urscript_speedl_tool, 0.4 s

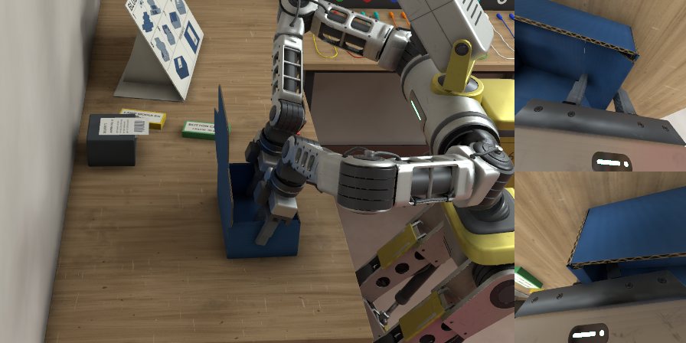R 44 1072 1501, -32 94 8, 12 13 -98, 18. L 63 1035 1300, -32 95 6, 13 11 -99, 45. Base. Camera 1093, 3 57 82, 100 -5 0

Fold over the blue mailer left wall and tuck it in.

speedl(in_tool([0.000, 0.000, 0.000, 0.00, 0.00, 0.00]), a=5) # right
rq_move(220) # right
speedl(in_tool([0.011, 0.025, 0.034, -0.24, -0.01, 0.07]), a=5) # left
rq_move(177) # left
set_base([0.000, 0.000, 0.000])
